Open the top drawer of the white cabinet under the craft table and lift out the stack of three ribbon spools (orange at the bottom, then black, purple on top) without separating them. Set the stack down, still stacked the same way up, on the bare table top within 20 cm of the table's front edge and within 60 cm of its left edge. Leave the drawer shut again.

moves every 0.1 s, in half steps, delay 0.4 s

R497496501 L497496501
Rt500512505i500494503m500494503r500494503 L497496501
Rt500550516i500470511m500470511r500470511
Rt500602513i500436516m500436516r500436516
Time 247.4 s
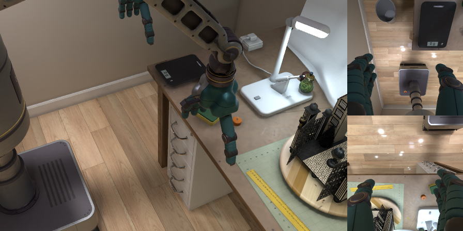C546 R541733455500600500455500589202t500381732i537616735m500616735r463616735e456573434 L470732611499600500545500411201t500620732i537383734m500383734r463383734e399563581

Rt500641489i500418511m500418511r500418511
Rt500638461i500429503m500429503r500429503
Ri500460499m500460499r500460499
Rt500538478i500491500m500495500r500491500
Rt500518489i500500499m500480497r500500499
Rt500510491i500488487m500463484r500488487
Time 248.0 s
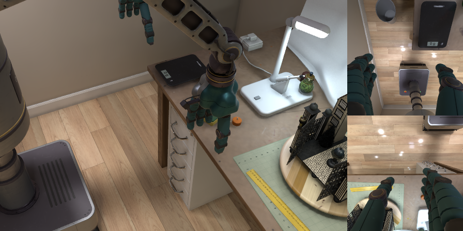C546 R541733455500600500455500589023t500494744i537545751m500545751r463545751e457573434 L470732611499600500545501411201t500620732i537383734m500383734r463383734e399563581

Rt500486500i500488458m500462458r500488458
Rt500474500i500493434m500472431r500493434
Rt500469503i500511441m500471435r500511441
Rt500467510i500512472m500472445r500512472
Rt500486503m500489472
